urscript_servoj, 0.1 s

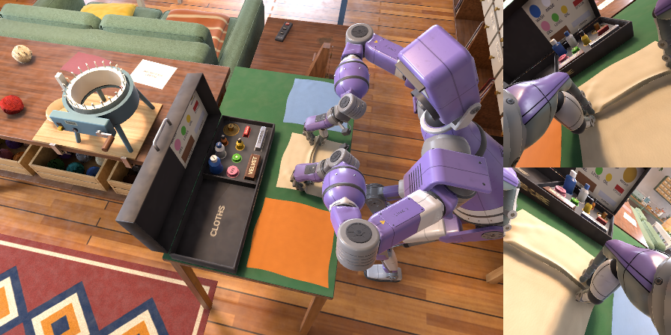R joints 123 45 -99 138 -137 89 -78, 451 -92 15, 2 4 -100, 100 -8 1, 18, tips 15 15 125, 21 47 124, 4 49 125, -12 47 122. L joints -45 135 69 136 44 -73 98, 463 86 13, 0 -5 -100, -100 7 -1, 3, tips 16 -31 122, 21 -45 123, 4 -55 123, -12 -50 122. Torso joints 270. Base. Camera 483 732 1096, 13 -53 -84, -98 -18 -4
servoj([2.1488, 0.7882, -1.7224, 2.4152, -2.3916, 1.5528, -1.3692]) # right
rq_move(208) # right
set_thumb([0.015, 0.015, 0.125]) # right
set_index([0.021, 0.047, 0.124]) # right
set_middle([0.004, 0.049, 0.125]) # right
set_ring([-0.012, 0.047, 0.122]) # right
servoj([-0.7899, 2.3477, 1.1993, 2.3686, 0.7754, -1.2813, 1.7036]) # left
rq_move(246) # left
set_thumb([0.016, -0.031, 0.122]) # left
set_index([0.021, -0.045, 0.123]) # left
set_middle([0.004, -0.055, 0.123]) # left
set_ring([-0.012, -0.050, 0.122]) # left
set_torso([0.270])
set_base([0.000, 0.000, 0.0000])

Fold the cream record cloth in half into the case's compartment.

servoj([2.1406, 0.7897, -1.7300, 2.4138, -2.4038, 1.5481, -1.3678]) # right
rq_move(255) # right
set_thumb([0.018, 0.054, 0.114]) # right
set_index([0.019, 0.031, 0.116]) # right
set_middle([0.005, 0.043, 0.120]) # right
servoj([-0.7934, 2.3479, 1.1969, 2.3659, 0.7693, -1.2790, 1.7040]) # left
rq_move(255) # left
set_thumb([0.018, -0.059, 0.111]) # left
set_index([0.018, -0.029, 0.115]) # left
set_middle([0.005, -0.047, 0.121]) # left
set_ring([-0.012, -0.047, 0.122]) # left
